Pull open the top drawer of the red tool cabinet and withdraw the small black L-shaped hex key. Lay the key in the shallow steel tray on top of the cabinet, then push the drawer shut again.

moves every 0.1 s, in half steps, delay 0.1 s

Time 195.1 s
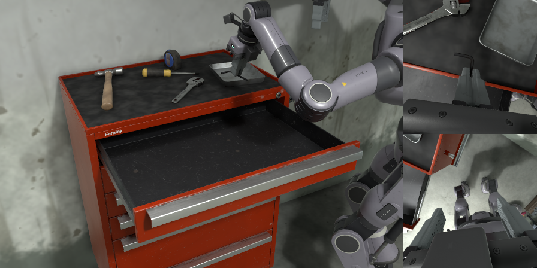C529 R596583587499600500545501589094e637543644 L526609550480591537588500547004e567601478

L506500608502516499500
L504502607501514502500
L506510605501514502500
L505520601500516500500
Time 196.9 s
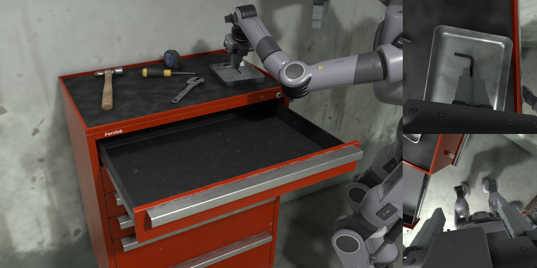C529 R596583587499600500545501589094e637543644 L529621594490590541597500523004e564601512

L500538500e507526496
L499530498
L500518500
L500520500
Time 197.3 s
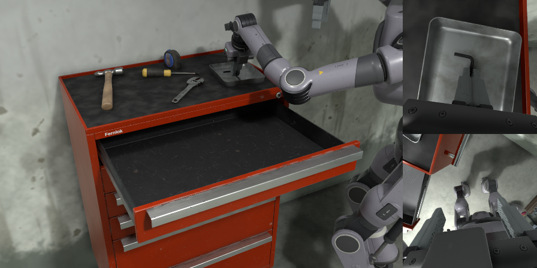C529 R596583587499600500545501589094e637543644 L530626594489590542597501523004e565605511

hold
hold
L500508500499500498516
L500500500
L500498500
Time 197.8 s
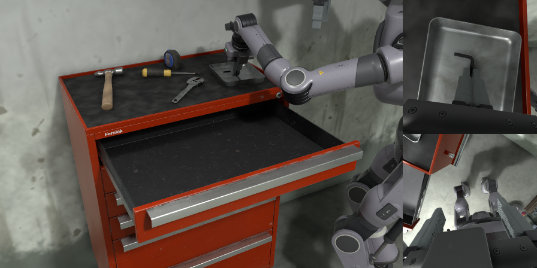C529 R596583587499600500545501589094e637543644 L530626594490590542597501523004e565605511

hold
hold
L500498500
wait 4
L500488500
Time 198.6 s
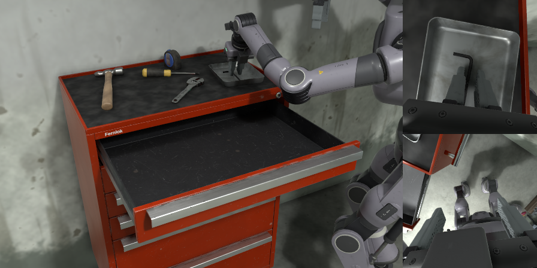C529 R596583587499600500545501589094e637543644 L530626594490590542597500523020e565605511

L500474500
L500450500
L500432494499500498480
L502424472
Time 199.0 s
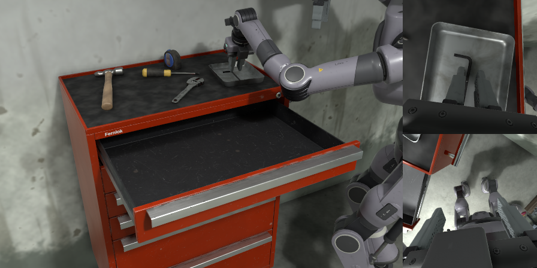C529 R596583587499600500545501589094e637543644 L529621594490590542597500523020e564602512

L504434444499498498500
L503462414
L504492397497496500500
L506508390496496498500
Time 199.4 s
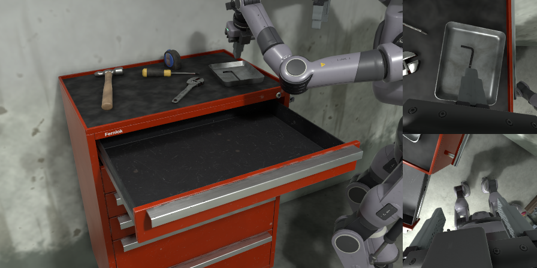C529 R596583587499600500545501589094e637543644 L530607583490591541597500525000e562596505

L506508390496498498500e515506400
L506508387496498498500e521502401
L507510389496496498500e527504406
L506510390496496498500e533500409
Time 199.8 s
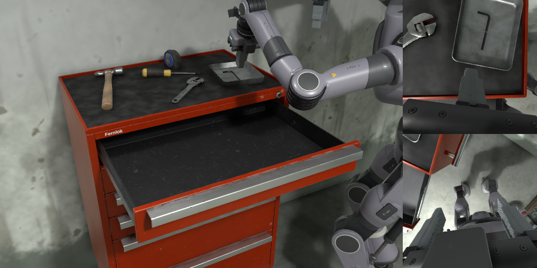C529 R596583587499600500545501589094e637543644 L530609559489592538596500527000e565598484

L504508391494498500500
L504508391494498500500
L506508390496496498500
L505506388497496500500
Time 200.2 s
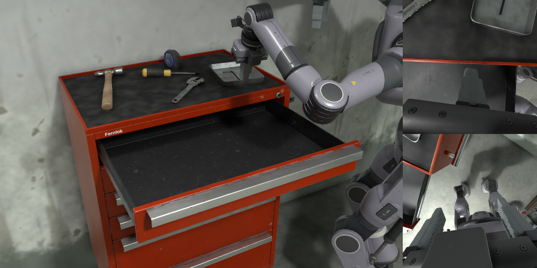C529 R596583587499600500545501589094e637543644 L531611536489593536596500530000e573598465

L504506391497496500500
L504506391496496498500
L504506391496498498500
L504506391494498500500
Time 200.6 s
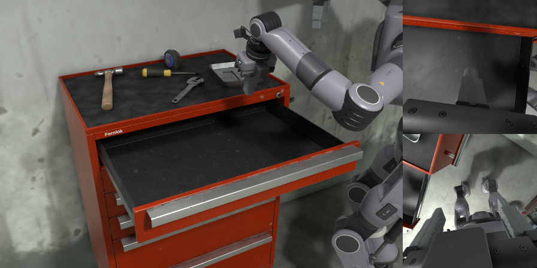C529 R596583587499600500545501589094e637543644 L532612512489594534594499533000e585592448

L504506391494496500500
L503506392
L501506391497496500500
L503506390497496500500
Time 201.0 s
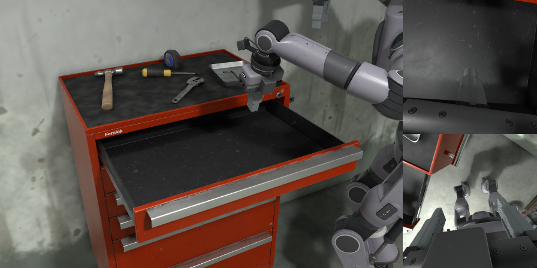C529 R596583587499600500545501589094e637543644 L532614488489594531594499535000e600579437

L504506391496496498500
L504508391494496500500
L503508390494496500500
L505506388
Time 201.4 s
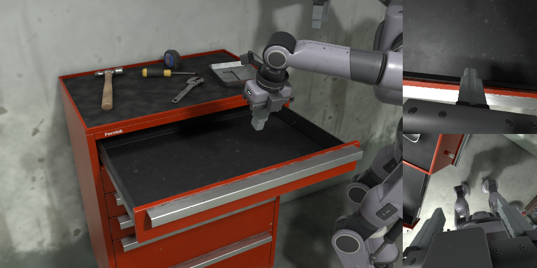C529 R596583587499600500545501589094e637543644 L533616464489595529593499537000e610569434

L503508390496496498500
L501518391496496498500
L501532399494496500500
L498560423494496500500
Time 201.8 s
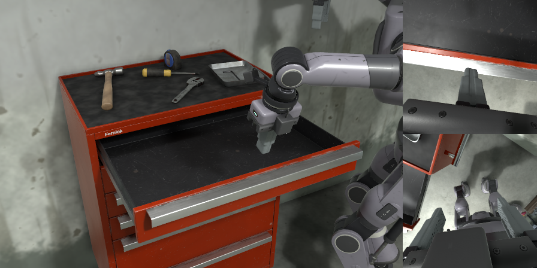C529 R596583587499600500545501589094e637543644 L533618441489596526592499540000e612568434

L491584452496494498500
L489590483496496498500
L488580505496498498500
L492556512497498500500
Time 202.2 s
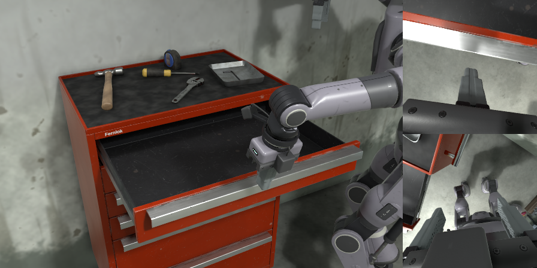C529 R596583587499600500545501589094e637543644 L532634429489597524590500543000e608572434

L493534511
L498516504
hold
hold
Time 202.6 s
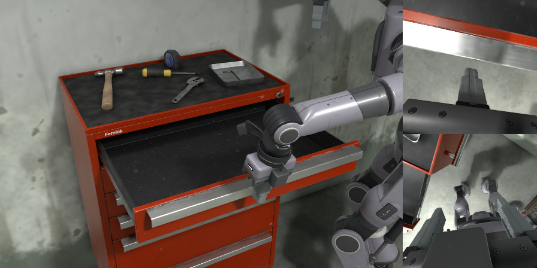C529 R596583587499600500545501589094e637543644 L531642431489597522590500543000e607574434

hold
L500500500
L500500503
L497500508
L492500515
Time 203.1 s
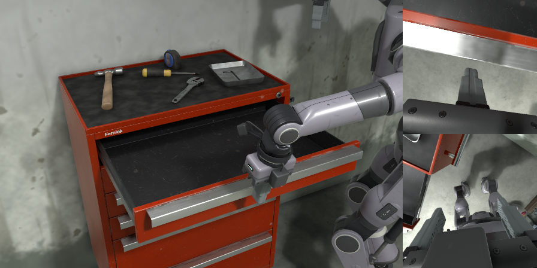C529 R596583587499600500545501589094e637543644 L531642432489597522590500543000e607574434

L487500524
L483500533
L480500541
L473500557503500500500
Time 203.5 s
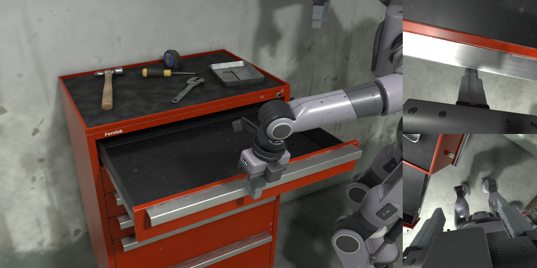C529 R596583587499600500545501589094e637543644 L528642436489597521590500543000e605575435

L466502574
L459502588
L453502598
L452504601
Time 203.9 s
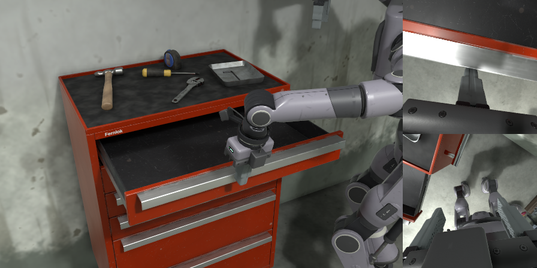C529 R596583587499600500545501589094e637543644 L521642451489597521590501544000e601580437

L451504603504500499500
L452504601
L451506603
L452506601
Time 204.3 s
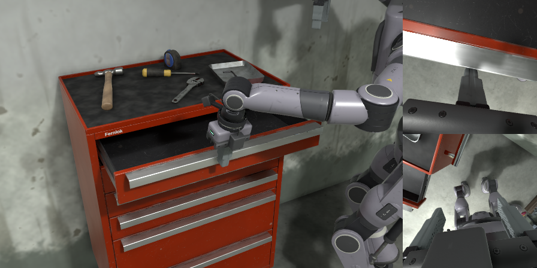C529 R596583587499600500545501589094e637543644 L511642472489597522590500544000e590591444

L451506603
L452506601
L453506598503500500500
L456506590
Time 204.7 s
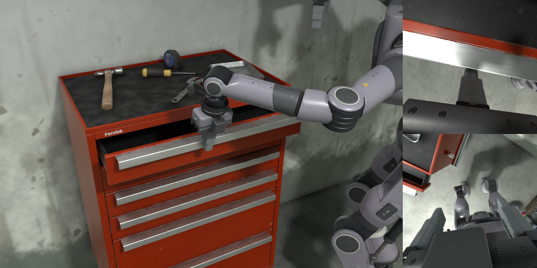C529 R596583587499600500545501589094e637543644 L501642492489597521590501544000e578598457

L463504577502502499500
L471504562
L478504548
L481504540
